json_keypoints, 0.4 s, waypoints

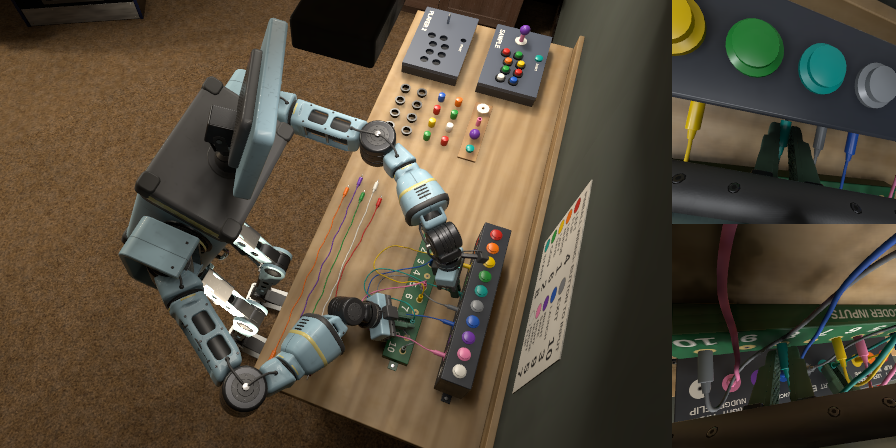R 617 -98 45, 73 34 -59, -43 90 -1, 11. L 708 24 65, 36 -15 -92, -1 -99 16, 11. Base. Camera 612 -593 1396, -18 45 -87, 93 36 -1
{"right": {"points": [529.5, -139.4, 116.2, 623.6, -112.0, 45.2, 610.1, -84.0, 44.9]}, "left": {"points": [664.3, 42.1, 175.0, 707.6, 9.1, 67.0, 707.7, 39.7, 62.1]}, "base": [0.0, 0.0, 0.000]}

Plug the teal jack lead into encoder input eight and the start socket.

{"right": {"points": [531.8, -138.9, 110.2, 621.4, -107.1, 36.3, 612.6, -88.9, 36.2]}, "left": {"points": [669.8, 43.8, 173.6, 715.7, 16.0, 65.8, 715.9, 35.8, 62.7]}, "base": [0.9, 0.0, 0.000]}
